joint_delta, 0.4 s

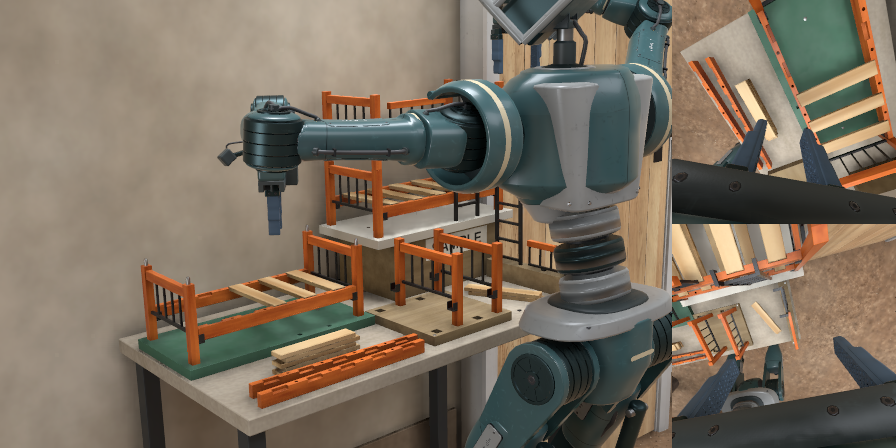R joints 143 52 -109 94 -56 112 -137, 388 -288 1281, -1 0 -100, 0 -100 0, 110. L joints 107 77 -103 114 -86 92 89, 390 367 1032, 0 1 -100, 79 -61 -1, 40. Torso joints 434. Base. Camera -950 1227 1406, 78 -58 -23, -60 -80 -4

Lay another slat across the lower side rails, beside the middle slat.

R500501500499499500499500 L500499500501500501502500 B508527500
